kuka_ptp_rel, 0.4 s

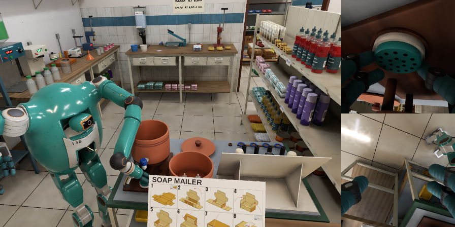R joints 78 115 -50 124 118 -95 -109, 292 -394 1109, 0 0 -100, -80 60 0, 72, tips 0 -46 146, 12 45 147, -12 43 147. L joints 101 16 -104 67 -91 92 -103, 492 77 851, 6 55 -83, -99 -5 -11, 43, tips 0 31 145, 12 -34 147, -12 -24 145. Torso joints 478. Base. Camera 1123 -500 1666, -55 69 -47, 80 60 -4

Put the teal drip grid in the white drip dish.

R: GRIP(72.3)
L: PTP_REL {A1 0.01, A2 -0.16, A3 -0.12, A4 -0.17, A5 0.11, A6 0.37, A7 -0.16}
L: GRIP(47.2)
L: SET_thumb({thumb_x 0.0, thumb_y 10.6, thumb_z 1.8})
L: SET_index({index_x 0.0, index_y -13.3, index_z 1.9})
L: SET_middle({middle_x 0.0, middle_y -2.6, middle_z -0.1})
